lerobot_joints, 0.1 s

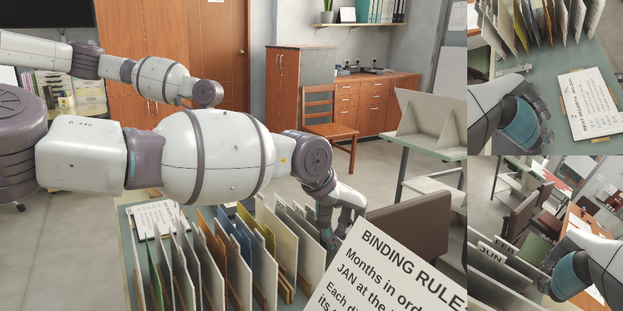R joints 81 2 -75 29 64 -44 8, 979 17 926, 0 -1 -100, 94 34 0, 0, tips 21 48 153, 34 66 155, 9 67 154. L joints 77 58 -80 79 93 -78 -32, 637 441 931, -43 29 -86, -47 73 49, 18, tips 21 -39 153, 30 -77 154, 6 -77 155. Torso joints 559. Base. Camera 751 -590 1351, 2 94 -34, 100 -2 -2
{"right_j1.pos": 81.1, "right_j2.pos": 2.5, "right_j3.pos": -75.2, "right_j4.pos": 28.7, "right_j5.pos": 63.9, "right_j6.pos": -44.2, "right_j7.pos": 7.8, "right_grip.pos": 0, "right_thumb_x.pos": 21.4, "right_thumb_y.pos": 48.0, "right_thumb_z.pos": 152.7, "right_index_x.pos": 33.5, "right_index_y.pos": 66.4, "right_index_z.pos": 154.9, "right_middle_x.pos": 9.4, "right_middle_y.pos": 66.6, "right_middle_z.pos": 153.9, "left_j1.pos": 76.7, "left_j2.pos": 57.7, "left_j3.pos": -80.2, "left_j4.pos": 79.0, "left_j5.pos": 92.7, "left_j6.pos": -77.5, "left_j7.pos": -32.2, "left_grip.pos": 15, "left_thumb_x.pos": 21.0, "left_thumb_y.pos": -39.1, "left_thumb_z.pos": 153.4, "left_index_x.pos": 29.7, "left_index_y.pos": -77.1, "left_index_z.pos": 154.1, "left_middle_x.pos": 6.0, "left_middle_y.pos": -76.9, "left_middle_z.pos": 154.8, "t1.pos": 558.8, "forward.pos": 0.0, "left.pos": 0.0, "turn_left.pos": 0.0}

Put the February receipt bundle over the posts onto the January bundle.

{"right_j1.pos": 81.2, "right_j2.pos": 2.2, "right_j3.pos": -75.1, "right_j4.pos": 28.1, "right_j5.pos": 64.1, "right_j6.pos": -44.2, "right_j7.pos": 7.3, "right_grip.pos": 0, "right_thumb_x.pos": 24.6, "right_thumb_y.pos": 73.7, "right_thumb_z.pos": 142.0, "right_index_x.pos": 30.2, "right_index_y.pos": 51.7, "right_index_z.pos": 148.9, "right_middle_x.pos": 7.9, "right_middle_y.pos": 55.1, "right_middle_z.pos": 148.1, "left_j1.pos": 76.7, "left_j2.pos": 57.7, "left_j3.pos": -80.3, "left_j4.pos": 79.0, "left_j5.pos": 92.7, "left_j6.pos": -77.5, "left_j7.pos": -32.2, "left_grip.pos": 15, "left_thumb_x.pos": 21.4, "left_thumb_y.pos": -38.5, "left_thumb_z.pos": 152.9, "left_index_x.pos": 29.6, "left_index_y.pos": -77.3, "left_index_z.pos": 154.1, "left_middle_x.pos": 6.0, "left_middle_y.pos": -77.6, "left_middle_z.pos": 154.3, "t1.pos": 558.8, "forward.pos": -0.1, "left.pos": 0.0, "turn_left.pos": 0.0}
